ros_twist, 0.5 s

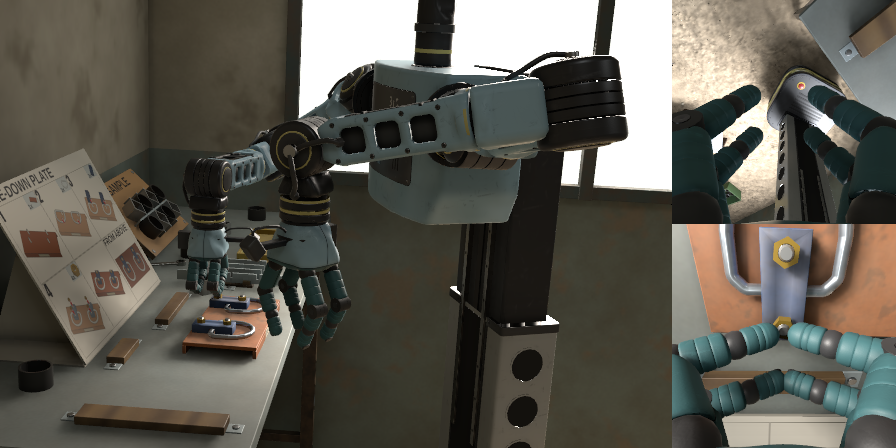R 380 -182 33, 0 0 -100, 33 94 0, 5, tips 19 -10 109, 19 10 109, -19 6 107, -19 -6 107. L 341 337 171, -1 1 -100, 47 -88 -1, 33, tips 19 25 131, 19 -25 131, -19 -25 131, -19 25 131. Base. Camera 591 1291 546, -28 -93 -24, -96 28 4

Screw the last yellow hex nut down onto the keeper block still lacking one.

right_twist: {linear: {x: -0.036, y: -0.017, z: -0.002}, angular: {x: 0.00, y: 0.00, z: -2.25}}
right_gripper: {position: 0.000}
right_thumb: {thumb_x: 0.000, thumb_y: 0.000, thumb_z: 0.000}
right_index: {index_x: 0.000, index_y: 0.000, index_z: 0.000}
right_middle: {middle_x: 0.000, middle_y: 0.000, middle_z: 0.000}
right_ring: {ring_x: 0.000, ring_y: 0.000, ring_z: 0.000}
left_twist: {linear: {x: 0.000, y: 0.000, z: 0.000}, angular: {x: 0.00, y: 0.00, z: 0.00}}
left_gripper: {position: 0.033}
left_thumb: {thumb_x: 0.000, thumb_y: 0.000, thumb_z: 0.000}
left_index: {index_x: 0.000, index_y: 0.000, index_z: 0.000}
left_middle: {middle_x: 0.000, middle_y: 0.000, middle_z: 0.000}
left_ring: {ring_x: 0.000, ring_y: 0.000, ring_z: 0.000}
cmd_vel: {linear: {x: 0.000, y: 0.000}, angular: {z: 0.000}}
